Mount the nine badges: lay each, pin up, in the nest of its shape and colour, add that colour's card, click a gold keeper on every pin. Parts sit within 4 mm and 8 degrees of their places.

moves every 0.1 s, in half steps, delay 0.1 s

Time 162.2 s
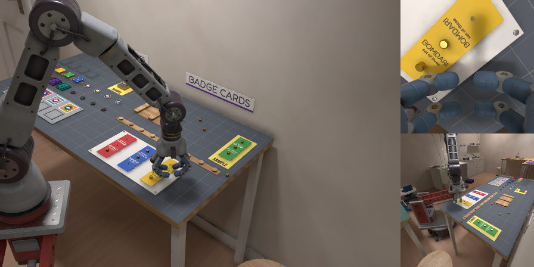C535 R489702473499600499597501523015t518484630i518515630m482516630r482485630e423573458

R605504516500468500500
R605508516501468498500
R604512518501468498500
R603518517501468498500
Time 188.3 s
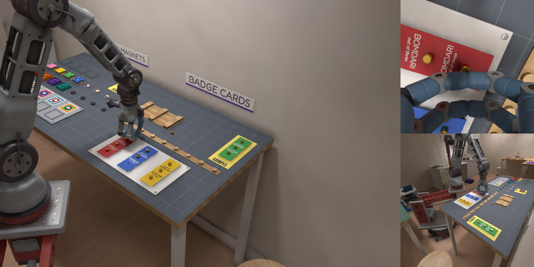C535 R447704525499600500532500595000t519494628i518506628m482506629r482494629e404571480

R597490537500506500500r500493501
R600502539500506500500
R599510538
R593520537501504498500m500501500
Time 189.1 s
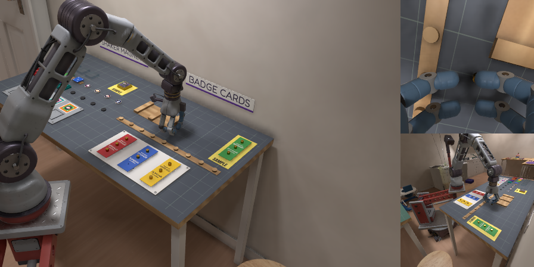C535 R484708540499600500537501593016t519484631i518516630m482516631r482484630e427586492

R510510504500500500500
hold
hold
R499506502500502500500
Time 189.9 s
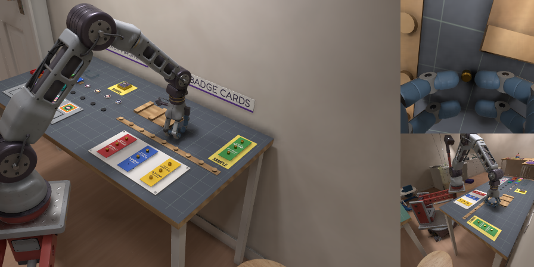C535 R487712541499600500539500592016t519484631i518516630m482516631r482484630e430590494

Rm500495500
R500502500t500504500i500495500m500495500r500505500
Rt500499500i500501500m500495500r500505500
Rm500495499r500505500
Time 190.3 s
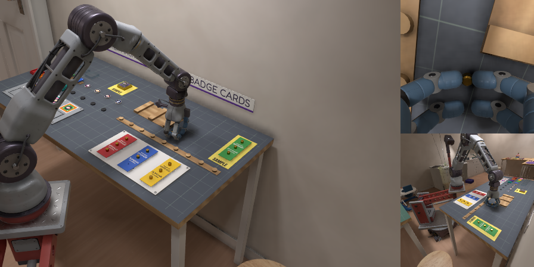C535 R487714541499600500540500592009t519488631i518513631m482511631r482489631e431591495

Ri500500499m500495499r500505500
Rt500502499i500497499m500498499r500502499
Rt500506497i500491496m500494496r500506496
R500498500t500509495i500486493m500489493r500511493
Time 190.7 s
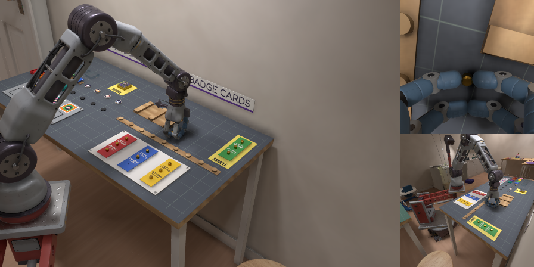C535 R487714541499600500540500592010t519487631i518513631m482507631r482493631e431591495

R500490500i500488494r500510494
R499482497i500488494r500510494
R491472487t499508496
R482466472501498498500t499508495i500488493
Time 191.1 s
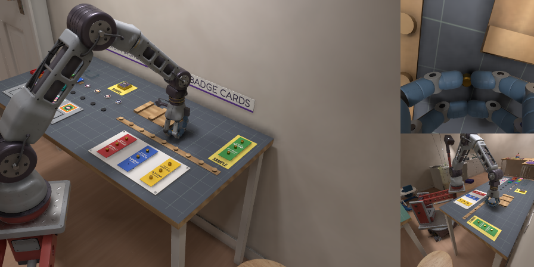C535 R487712541499600500540500592006t519489630i518511630m482506629r482494630e430590494

R466464448i500487493m500489494
R453472428500496500500t500509495m500489493r500511493
R444480416499496502500
R443488410499496502500i500486492m500488493
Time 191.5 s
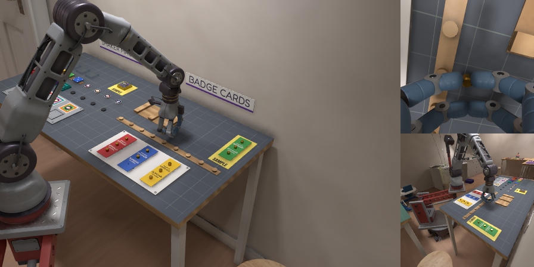C535 R480705531500600501538499593006t518489631i518511630m482506629r482494630e423581486

R441494409499496502500
R441498409497496501500
R440502411498496499500
R442502412500496500500
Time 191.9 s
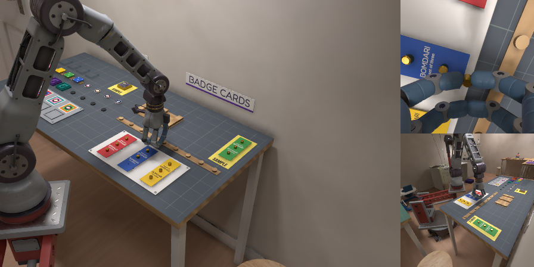C535 R468704512500600500535500594006t518489631i518511631m482506630r482494630e414573475

R446506417499496502500
R452508425499496502500
R462510443
R473510460
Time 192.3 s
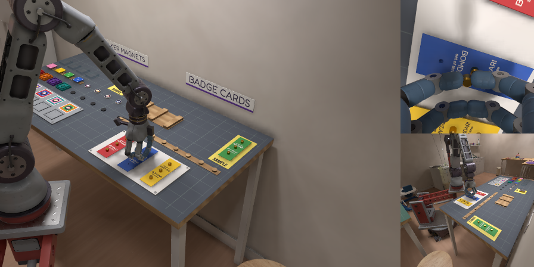C535 R457705495500600500532500595006t518489631i518511631m482506630r482494630e406567466

R487508480498498499500
hold
R500500500
R500500500499500502500
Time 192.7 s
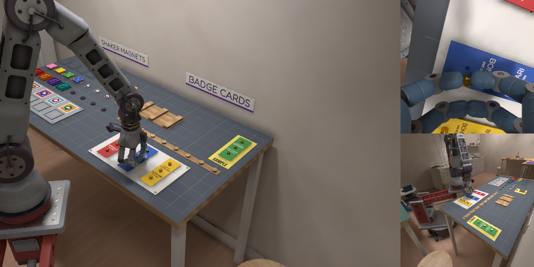C535 R453706489500600500531500595006t518489631i518511631m482506630r482494630e404566463

hold
R500500500
hold
R494500501502500497500
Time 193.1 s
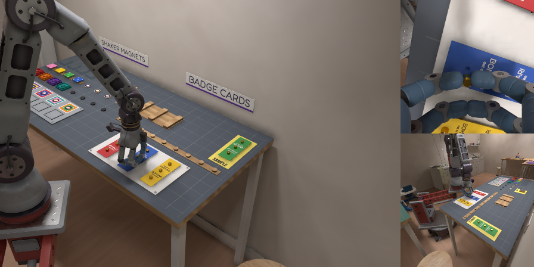C535 R453706489499600500531501595006t518489631i518511631m482506630r482494630e404567463

R489502503506500494500
R492508502
R497516501
R500518500
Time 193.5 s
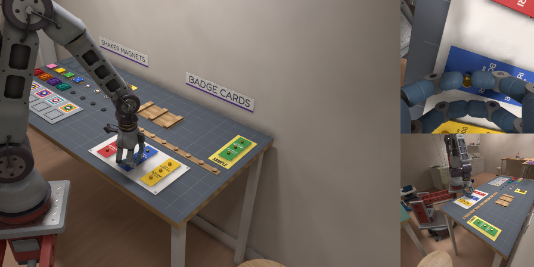C535 R452707490502600502531497595006t518489631i518511631m482506630r482494630e403566463

R500514500t500507496i499489494m500491495r500509495
R500510500t500502499i500496498m500497498r500503498
R500508500t500499500i500500501m500501500r500499500
Ri500501500
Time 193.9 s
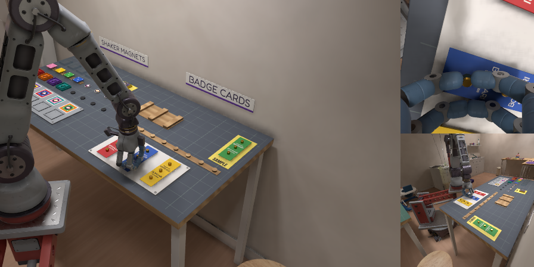C535 R452710490502600502531497595007t518489631i518512631m482506630r482494630e405567464

Rt500499500m500501500r500499500
Rt500499500i500501500m500501500r500499500
Rt500497500i500503500m500503500r500497500
Rt500496500i500504500
Rm500503500r500497500
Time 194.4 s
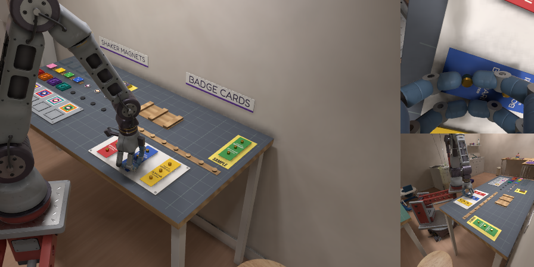C535 R452710490502600502531497595011t518486631i518514631m482508630r482492630e406567465

R500498500t500500499i500501500m500505500r500496500
R503492499498500503500i500498499r500496500
R503486499497500505500t500505500i500497500m500497501r500503501
R503486499t500506501i500495500
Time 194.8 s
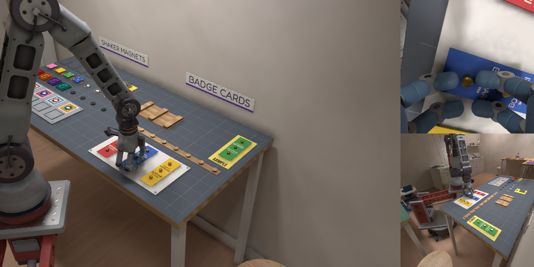C535 R452710490501600502531498595016t518484630i518516631m482513630r482487630e406567464

R502488501499500502500t500505500i500495500r500505500
Rt500504500i500495500m500495500r500506500
R500500500t500504500i500495500m500495500
R498506499t500504500i500495500
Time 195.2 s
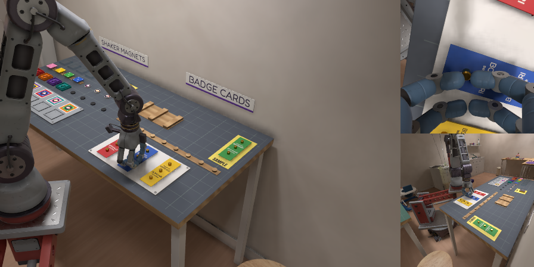C535 R452707490499600500531500595004t518490631i518511631m482508631r482492631e405567464

R498510499t500504500i500495500m500497499
R500514500t500504497i500492495m500490494r500510494
R500520500t500512491i500480486m500477483r500523483
R500526500t500519485i500472475m500469470r500531470
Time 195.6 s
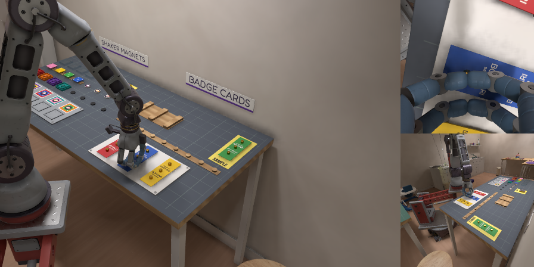C535 R452708490499600501531500595000t518495629i518506630m482506632r482494632e406567464

R500530500t500520485i500470474m500467467r500533467
hold
hold
R498518499i500469476m500468469
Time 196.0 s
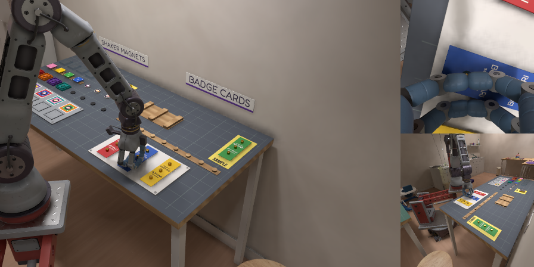C535 R452709490498600501531499595000t518495626i518507627m482505630r482495630e407568465

R498508499t500519488i500470477m500469470r500532470
R499490497t500510495i500480489m500479484r500521484
R499468497t500490506i500506506m500507503r500493503
R500438500t500471510i500529509m500530508r500470508
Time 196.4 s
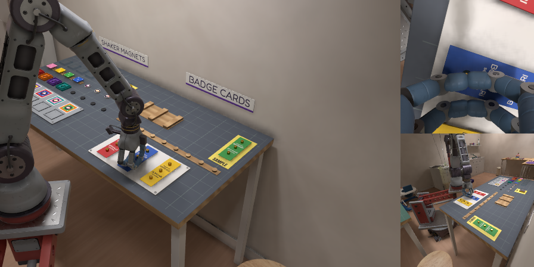C535 R452708490498600501531500595000t518495629i518506629m482505630r482495631e406567464

R502416501t500471509i500533509m500533508r500467507
R505404503t501478505r500474505
R511404505
R523420512i500504500
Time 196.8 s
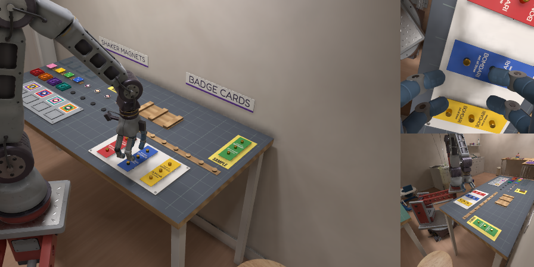C535 R452693490499600501531500595052t518466639i518534639m482534639r482466638e393563458

R533442518
R538474522
R533496518498500499500
R521506511t500499500
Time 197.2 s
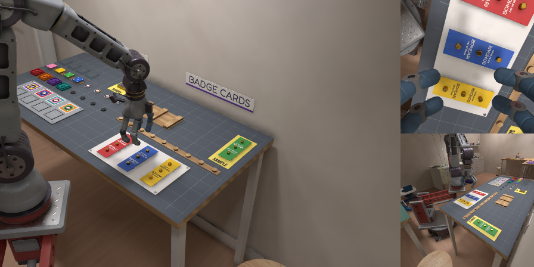C535 R459680493499600500531500595059t519463639i518538639m482538639r482462639e390563456

R508502505
hold
hold
hold
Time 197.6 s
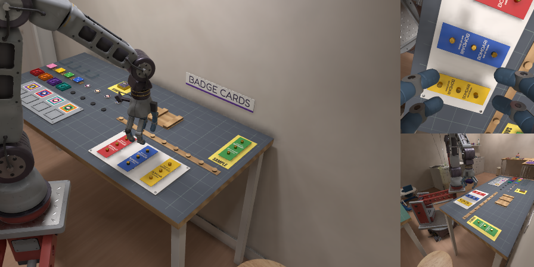C535 R461681495500600500531500595060t519462639i518538639m482538639r482462639e393563458

hold
hold
hold
hold
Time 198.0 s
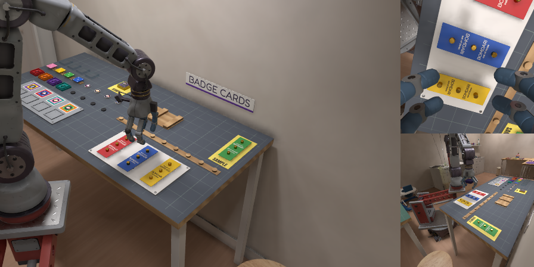C535 R461681495500600500531500595060t519462639i518538639m482538639r482462639e393563458

hold
hold
hold
hold
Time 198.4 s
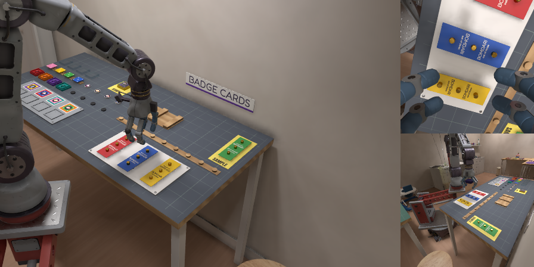C535 R461681495500600500531500595060t519462639i518538639m482538639r482462639e393563458

done
